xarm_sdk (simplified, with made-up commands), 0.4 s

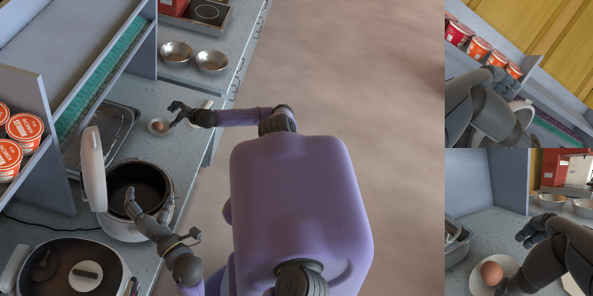R 427 -581 795, 66 -4 -75, 5 -99 10, 68, tips 17 -1 107, 26 82 107, 7 82 107. L 465 47 1155, 5 -100 -5, -96 -4 -27, 83, tips 17 11 104, 26 -92 107, 7 -92 107. Camera 416 638 2061, -11 -64 -76, -99 3 12
right.set_servo_cartesian([427.3, -581.1, 794.8, 172.1, -40.9, 8.2])
right.set_gripper_position(698)
right.move_thumb(16.9, -1.5, 106.6)
right.move_index(26.3, 81.9, 106.7)
right.move_middle(7.2, 81.9, 106.7)
left.set_servo_cartesian([465.0, 46.6, 1155.4, -100.8, -74.0, -166.6])
left.set_gripper_position(850)
left.move_thumb(16.7, 10.8, 104.2)
left.move_index(26.3, -91.7, 106.6)
left.move_middle(7.2, -91.7, 106.6)

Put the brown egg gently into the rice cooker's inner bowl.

right.set_servo_cartesian([467.9, -585.3, 759.5, 172.1, -41.0, 8.2])
right.set_gripper_position(574)
right.move_thumb(17.1, 4.8, 105.9)
right.move_index(26.3, 75.2, 106.7)
right.move_middle(7.2, 75.2, 106.7)
left.set_servo_cartesian([465.3, 46.4, 1155.3, -100.5, -73.9, -166.9])
